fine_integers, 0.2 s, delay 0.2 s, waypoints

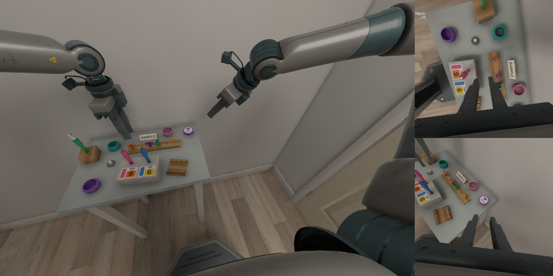R 576 -155 201, 43 36 -83, 64 -76 0, 32. L 577 186 159, 0 -1 -100, 100 -9 0, 26. Base. Camera 133 -19 529, 67 -16 -72, -24 -97 0
57607,-15466,20139,-26502,-9675,-8200,3243,57723,18643,15893,23165,21189,-84,2567,0,0,0

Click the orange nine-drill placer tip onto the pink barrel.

57567,-15482,20169,-26403,-9792,-8259,3243,62792,22555,7893,22790,21593,47,2567,6,-4,-3
